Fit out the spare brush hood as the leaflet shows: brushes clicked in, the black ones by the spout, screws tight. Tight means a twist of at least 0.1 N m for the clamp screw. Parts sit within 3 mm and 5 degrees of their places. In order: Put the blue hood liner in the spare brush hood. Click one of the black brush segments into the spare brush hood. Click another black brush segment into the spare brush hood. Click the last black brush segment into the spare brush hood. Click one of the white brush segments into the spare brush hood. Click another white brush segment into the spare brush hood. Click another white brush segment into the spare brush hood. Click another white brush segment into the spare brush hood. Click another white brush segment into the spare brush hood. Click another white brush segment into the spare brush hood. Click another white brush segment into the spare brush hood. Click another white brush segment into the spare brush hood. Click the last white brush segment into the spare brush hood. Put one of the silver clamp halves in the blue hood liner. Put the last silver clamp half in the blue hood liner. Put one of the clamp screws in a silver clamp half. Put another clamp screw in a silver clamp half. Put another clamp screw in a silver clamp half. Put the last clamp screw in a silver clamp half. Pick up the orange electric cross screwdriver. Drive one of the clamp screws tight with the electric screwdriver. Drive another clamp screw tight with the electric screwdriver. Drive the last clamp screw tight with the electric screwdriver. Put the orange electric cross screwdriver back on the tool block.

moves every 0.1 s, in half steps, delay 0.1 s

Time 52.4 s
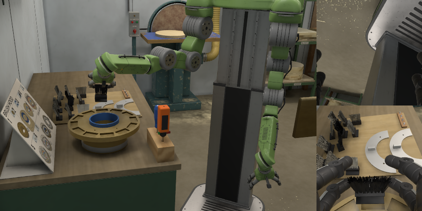C522 R439626630477557579597507523043t518470647i518530647m482535647r482465647e511595632 L645757623523585548403523506126t518574647i518426647m482426647r482574647e646644640

R503512501497498499500
R502526499495498498500
R502532499
R502532499
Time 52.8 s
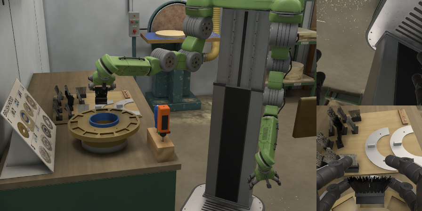C522 R438630630477559577597506524043t518470647i518530647m482535647r482465647e511598632 L645757623523585548403523506126t518574647i518426647m482426647r482574647e646644640

R503530501
R503526501
R503520501
R504516500
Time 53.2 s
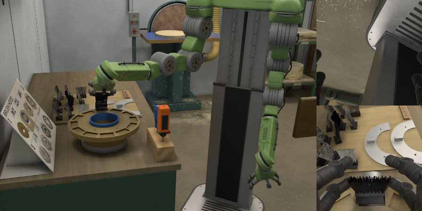C522 R438636630477559578597506524043t518470647i518530647m482535647r482465647e511602632 L645757623523585548403523506126t518574647i518426647m482426647r482574647e646644640

R508510499
R512506497497500499500
R507506501493500494500
R496506506491500489500
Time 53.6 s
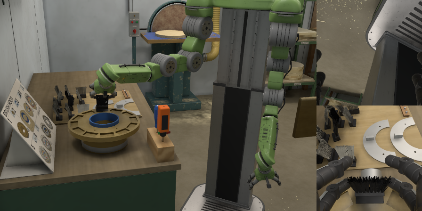C522 R440639629477560577597506524043t518470647i518530647m482535647r482465647e512604632 L645757623523585548403523506126t518574647i518426647m482426647r482574647e646644640

R491508510490500487500
R493508510493500490500
R498506505495500494500
hold
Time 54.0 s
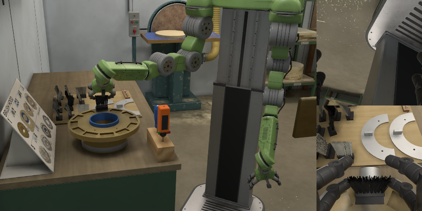C522 R438640631482566573597501523043t518470647i518530647m482535647r482465647e509603634 L645757623523585548403523506126t518574647i518426647m482426647r482574647e646644640

hold
hold
R504500498t500493500i500507500m500464487r500536487
Rt500488500i500513500m500470490r500530490
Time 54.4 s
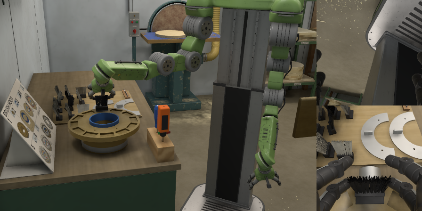C522 R438640631482566573597500523044t518470647i518530647m482535647r482465647e509603634 L645757623523585548403523506126t518574647i518426647m482426647r482574647e646644640

R502500499t500485500i500515500m500475492r500525492
Rm500477493r500524493
Rm500479494r500522494
Rm500481495r500520495
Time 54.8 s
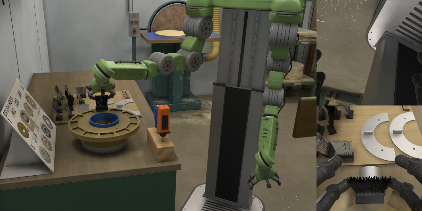C522 R438640631483567573597500523073t518455647i518544647m482535646r482465646e509602634 L645757623523585548403523506126t518574647i518426647m482426647r482574647e646644640

Rm500483496r500518496
Ri500501500m500484496r500516496
Rm500486497r500514497
Rm500488498r500512497
Rm500490498r500510498
Rm500492499r500508499
Rm500494499r500506499
Rm500495500r500504500
Rm500497500r500502500
Rt500498500i500502500m500500501r500499500
Rm500503501r500497500
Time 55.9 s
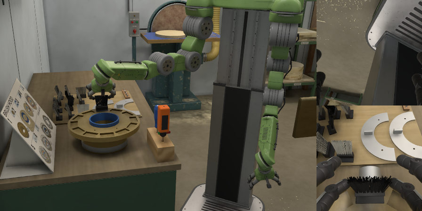C522 R438640631483567573597500523075t518454647i518546647m482537646r482463646e509602634 L645757623523585548403523506126t518574647i518426647m482426647r482574647e646644640

Rm500505501r500495501
Rm500507500r500493501
Rm500508500r500492501
Rm500507500r500494500
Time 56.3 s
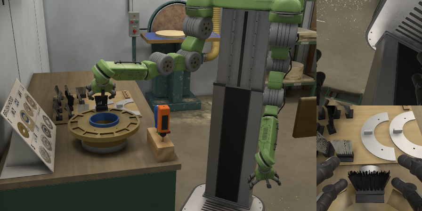C522 R438640631483567573597500523079t518453647i518547647m482542647r482458647e509603634 L645757623523585548403523506126t518574647i518426647m482426647r482574647e646644640

Rr500496500
hold
hold
hold
R504478500
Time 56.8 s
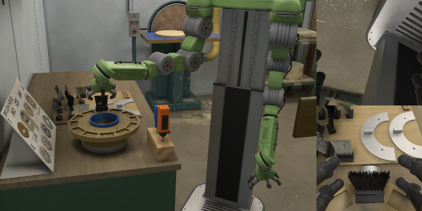C522 R438640631483567573597500523079t518453647i518547647m482547647r482453647e509603634 L645757623523585548403523506126t518574647i518426647m482426647r482574647e646644640

R499460498
R479462498497500499500
R458476504495502498500
R448490506492502497500
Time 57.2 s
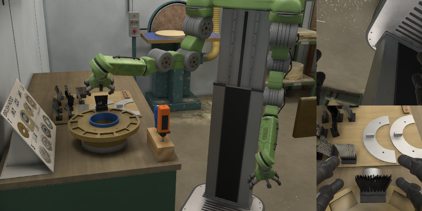C522 R435634630483567572597500523079t518453647i518547647m482548647r482453647e507598633 L645757623523585548403523506126t518574647i518426647m482426647r482574647e646644640

R448502506491500500500
R467504504
hold
hold
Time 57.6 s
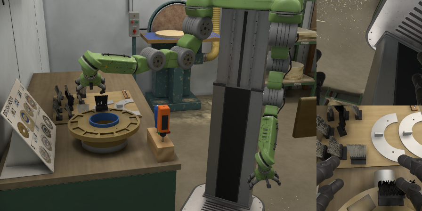C522 R426634631485571569598499522079t518452647i518547647m482548647r482453647e499597632 L645757623523585548403523506126t518574647i518426647m482426647r482574647e646644640

R505496502498500501500
R503498501
R503506501
R502512499
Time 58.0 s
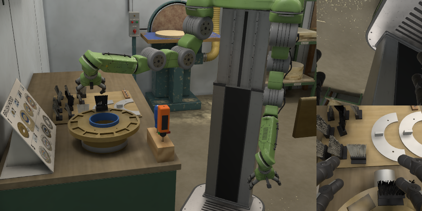C522 R426634631484571569598500522079t518452647i518547647m482548647r482453647e499597632 L645757623523585548403523506126t518574647i518426647m482426647r482574647e646644640

R502516499
R504518498
R506526495m500499500
R506534493
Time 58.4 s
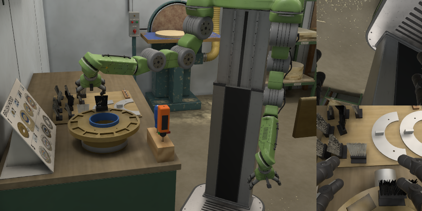C522 R426636631484571569597500523079t518452647i518547647m482549646r482453647e499598632 L645757623523585548403523506126t518574647i518426647m482426647r482574647e646644640

R505540491m500499501
R505544491
Rm500499502
hold
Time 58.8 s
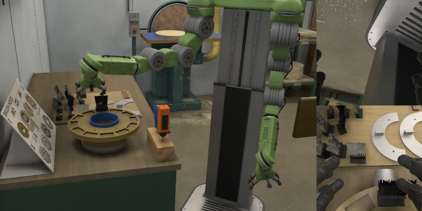C522 R426637631485570569597498524079t518453647i518547647m482548645r482453647e497598631 L645757624523585548403523506126t518574647i518426647m482426647r482574647e646644639

hold
R506538493m500499503
R506534495
R505526496
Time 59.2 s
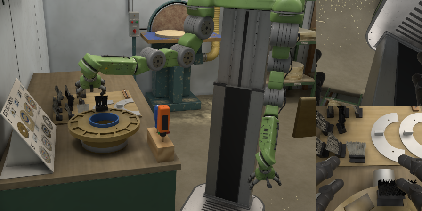C522 R426637631485570569597496524079t518453647i518547647m482548645r482453647e497597630 L645757624523585548403523506126t518574647i518426647m482426647r482574647e646644639

R504516498
R504502500
R503488503m500500502
R503476503
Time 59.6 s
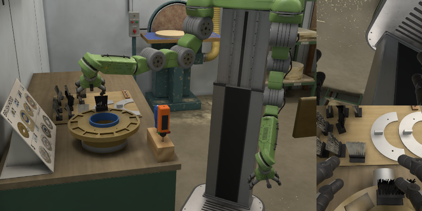C522 R426636630485571569597497523079t518453647i518547647m482547648r482453647e498597631 L645757623523585548403523506126t518574647i518426647m482426647r482574647e646644640

R503468503m500501500
R504472505m500500499
R504480505m500500498
hold
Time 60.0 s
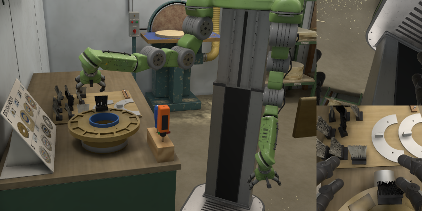C522 R426631631484571569597500523079t518453647i518547647m482547648r482453647e499595632 L645757623523585548403523506126t518574647i518426647m482426647r482574647e646644640

hold
hold
hold
R503498501
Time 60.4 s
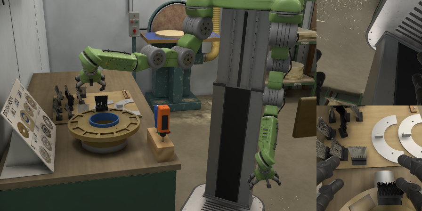C522 R426631631484571569597500522079t518453647i518547647m482547647r482453647e499594632 L645757623523585548403523506126t518574647i518426647m482426647r482574647e646644640

B497495500
B492486500
B486475500
B481466500
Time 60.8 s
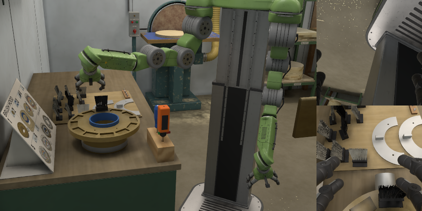C522 R424630633484571569597500522079t518453647i518547647m482548647r482453647e497594634 L643757626523585548403523506126t518574647i518426647m482426647r482574647e645644642

B476458499
B472451499
B469446499
B467443500
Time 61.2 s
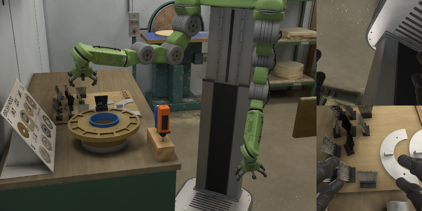C522 R411630653484571569598500522079t518453647i518547647m482548647r482453647e486594651 L630757644523585548403523506126t518574647i518426647m482426647r482574647e634644658

B467442500
B467442500
B468444499
B471448499
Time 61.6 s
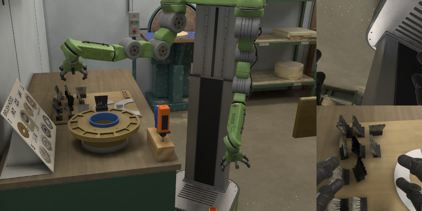C522 R395631676485571569598500522079t518453647i518547647m482548647r482453647e470594674 L614757668523585548403523506126t518574647i518426647m482426647r482574647e617644681

B475455499
B478463500
B483472500
B489481500
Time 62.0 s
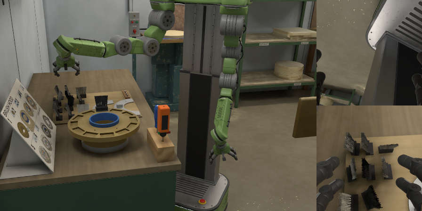C522 R382631694485571568598500522079t518453647i518547647m482548647r482453647e457594693 L602756685524585548403524506126t518574647i518426647m482426647r482574647e604644700

hold
hold
hold
hold
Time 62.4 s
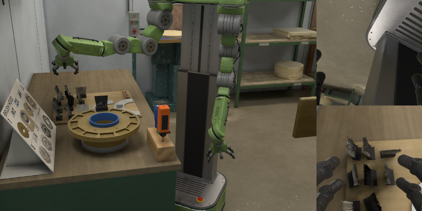C522 R381631697485571569598500522079t518453647i518547647m482548647r482453647e454594697 L600757688523585548403523506126t518574647i518426647m482426647r482574647e601644705

hold
hold
hold
hold
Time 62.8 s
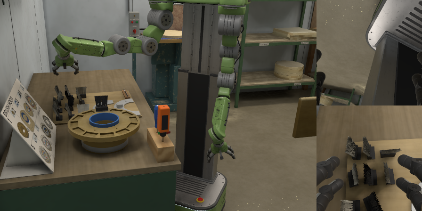C522 R381631697485571569598500522079t518453647i518547647m482548647r482453647e454594697 L600757688523585548403523506126t518574647i518426647m482426647r482574647e601644705

hold
hold
hold
R504502500495498498500t500504500i500496500m500495500r500504500
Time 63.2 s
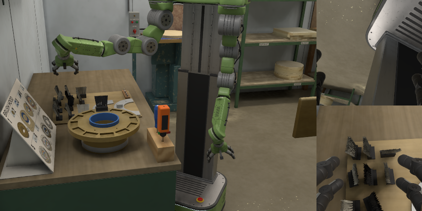C522 R381631697485571569598500522079t518453647i518547647m482548647r482453647e454594697 L600757688523585548403523506126t518574647i518426647m482426647r482574647e601644705

R506508499487494495500t500509500i500490500m500490500r500509500
R511518495476490491500t500511500i500488500m500488500r500511500
R516528493466484487500t500511500i500488500m500488500r500511500
R521542488455476483500t500511500i500488500m500488500r500512500
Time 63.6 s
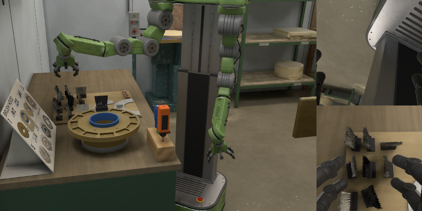C522 R382634695485580558596498527060t518462647i518538647m482538647r482461647e455596700 L600757688523585548403523506126t518574647i518426647m482426647r482574647e601644705

R525552487446472482500t500512500i500488500m500488500r500512500
R524560485441468485500t500512500i500488500m500488500r500513500
R522564486442468489500t500512500i500487500m500488500r500513500
R521558488451472493500t500505499i500493498m500493499r500508498
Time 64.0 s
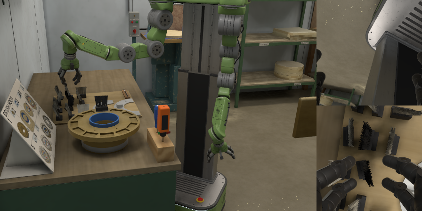C522 R387646691486597520588502548033t518476647i518525647m482524647r482475647e460608710 L600757688523585548403523506126t518574647i518426647m482426647r482574647e601644705

R517548490461478496500t500515495i500478492m500479493r500522492
R513534494472486497500t500503500i500497500m500497500r500503500
R507522497484492498500t500507498i500490497m500490497r500510497
R504510500t500496503i500508504m500507504r500493504
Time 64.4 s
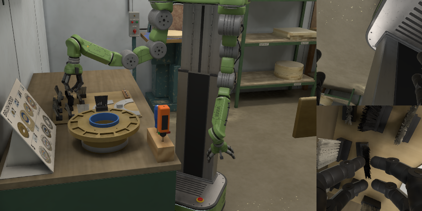C522 R389656688489599494581513558008t518486645i518511644m482511644r482489644e464619718 L600757688523585548403523506126t518574647i518426647m482426647r482574647e601644705

R503502501m500505502r500495502
Rt500496502
Ri500503501
R503500501
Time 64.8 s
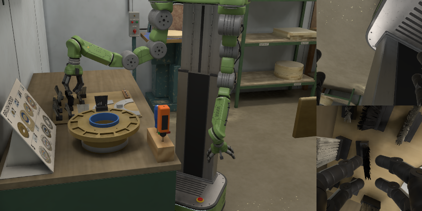C522 R390657688489599492580514558017t518483647i518517647m482516646r482484646e465621719 L600757688523585548403523506126t518574647i518426647m482426647r482574647e601644705

R499510498498500501500
R496524495
R493538494
R492544493
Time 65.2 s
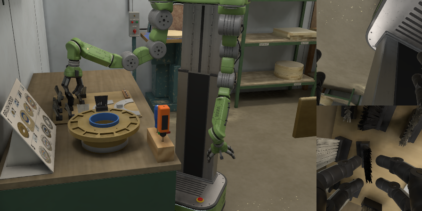C522 R389661687489599491580514558018t518483647i518517647m482517647r482484647e464622719 L600757688523585548403523506126t518574647i518426647m482426647r482574647e601644705

R494536496
R497522497
R500510500
hold
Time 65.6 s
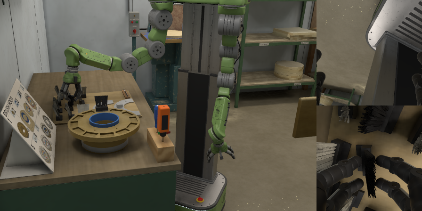C522 R387668686489599492580514558018t518483647i518517647m482517647r482484647e464624718 L600757688523585548403523506126t518574647i518426647m482426647r482574647e601644705

hold
hold
Rt500503500i500497500m500497500r500503500
Rt500506500i500495500m500495500r500505500
Ri500495500
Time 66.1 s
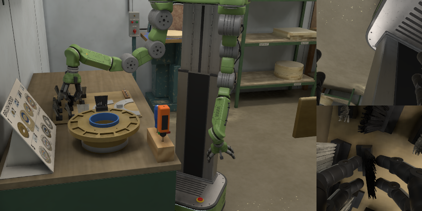C522 R387668686489599491580514558016t518484647i518516647m482516647r482484647e464625718 L600757688523585548403523506126t518574647i518426647m482426647r482574647e601644705

Rt500506500i500495500m500495500r500505500
Rt500506500i500495500m500495500r500505500
Rt500503500i500494500m500495500r500505500
Rt500506497i500490496m500491496r500508496
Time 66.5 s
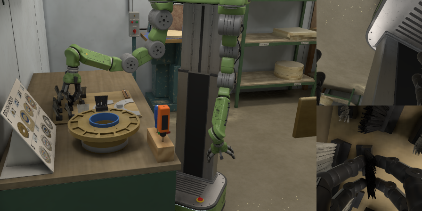C522 R387668686489599491580514558006t518490648i518512647m482512647r482489647e464625718 L600757688523585548403523506126t518574647i518426647m482426647r482574647e601644705

Rt500518490i500474485m500475486r500525486
Rt500529482i500461472m500462473r500538473
Rt500531480i500459469m500459470r500541470
R503496501t500530480m500460471
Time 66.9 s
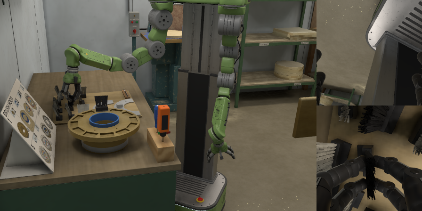C522 R387668686488599491580514558002t518491646i518509646m482509646r482491646e464625718 L600757688523585548403523506126t518574647i518426647m482426647r482574647e601644705

R503490501r500539471
R503480501
R503460501
R504442500
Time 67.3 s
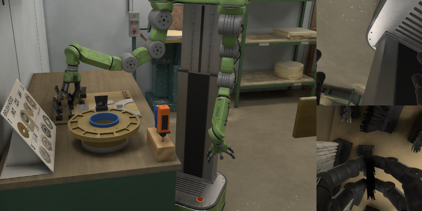C522 R387665686489599491580514558002t519492646i518509646m482509646r482491645e464624718 L600757688523585548403523506126t518574647i518426647m482426647r482574647e601644705

R511424495500498500500
R521412488500496500500
R537410475501492497500
R553416461501486497500e518442486 Le500502500
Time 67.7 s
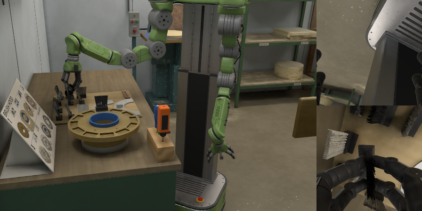C522 R390649684488599491579515560001t519492646i518509646m482509646r482491645e463618717 L600757688523585548403523506126t518574647i518426647m482426647r482574647e601644705

R568426441501482497500
R579436427500478496500
R584446414500476496500
R584452408500476496500
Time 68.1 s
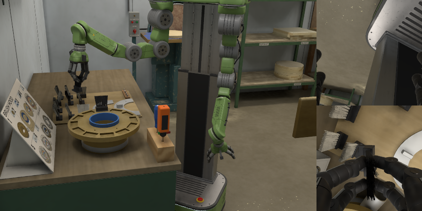C522 R404634671491599490570513570001t519492646i518509646m482509646r482491645e468607713 L600757688523585548403523506126t518574647i518426647m482426647r482574647e601644705

R582456404500476496500e532440468 Le500502500
R584460403500474496500
R589464405498474496500
R592470411498474496500
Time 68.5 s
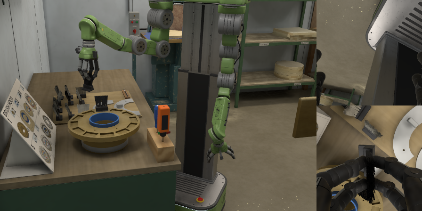C522 R422626650496599490556511582001t519492646i518509646m482509646r482491645e475597706 L600757688523585548403523506126t518574647i518426647m482426647r482574647e601644705

R599476418498474495500
R602484430496474495500
R599502447497478497500
R590516462497480497500
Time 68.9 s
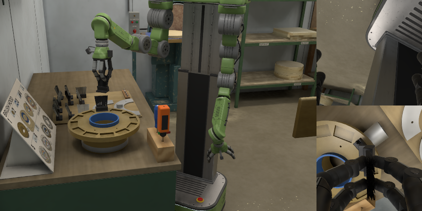C522 R443622634500599488540511591001t519492646i518509646m482509646r482491645e481593699 L600757688523585548403523506126t518574647i518426647m482426647r482574647e601644705

R570526475497484497500
R549530487499490498500
R526528495
R511520500499498498500
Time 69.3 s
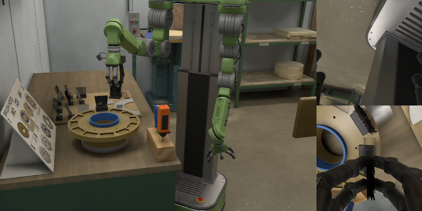C522 R456628628502599487531511594001t519492646i518509646m482509646r482491645e488598698 L600757688523585548403523506126t518574647i518426647m482426647r482574647e601644705

R503510501
R501502502
hold
hold
hold
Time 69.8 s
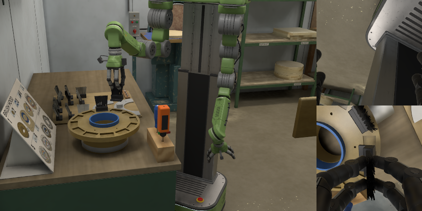C522 R457630628503599487531511594001t519492646i518509646m482509646r482491645e488600698 L600757688523585548403523506126t518574647i518426647m482426647r482574647e601644705

hold
R499498503
hold
R499498503
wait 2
R499516503502498499500
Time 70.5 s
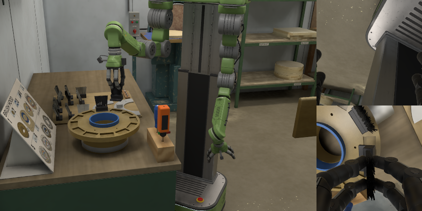C522 R456630628503599487531511594001t519492646i518509646m482509646r482491645e488600698 L600757688523585548403523506126t518574647i518426647m482426647r482574647e601644705

R496534502505494496500
R496542502505494496500
R498540501
R501534502e502518505 Le500502500
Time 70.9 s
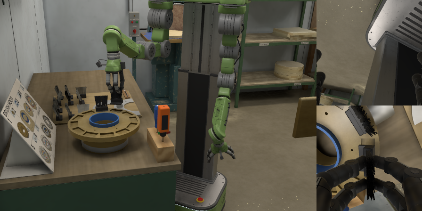C522 R456636628505599490528508596001t519492646i518509646m482509646r482491645e487602697 L600757688523585548403523506126t518574647i518426647m482426647r482574647e601644705

R502528504e502512505
R502522504e502512504
R501516502e501510502
R495510498
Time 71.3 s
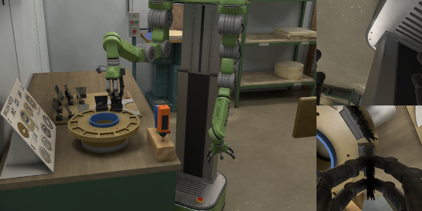C522 R456642629506599490528508596001t519492646i518509646m482509646r482491645e488606698 L600757688523585548403523506126t518574647i518426647m482426647r482574647e602645705

R492506497
R496504502494500507500
R506506508489500514500
R511508515485500515500
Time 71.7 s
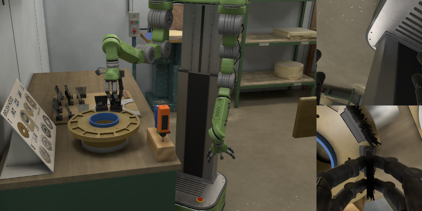C522 R455644628504599488528510595001t518492646i518509646m482509645r482491645e488608699 L600757688523585548403523506126t518574647i518426647m482426647r482574647e602645705

R509512516484500514500
R507516510
R502520505497500503500
R501526502
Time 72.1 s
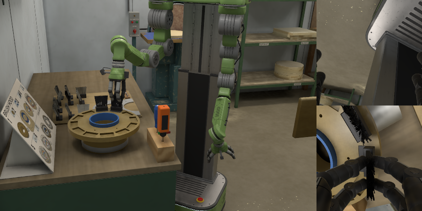C522 R456646630495598479527522594001t518492646i518509646m482509645r482491645e492615706 L600757688523585548403523506126t518574647i518426647m482426647r482574647e602645705

R501534502
hold
R498532501
hold
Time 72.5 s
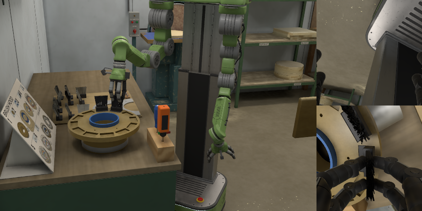C522 R457646630494597477526524593001t518492646i518509645m482508645r482491645e493616706 L600757688523585548403523506126t518574647i518426647m482426647r482574647e601645705

hold
R496512502
R496496502
R498492501
hold
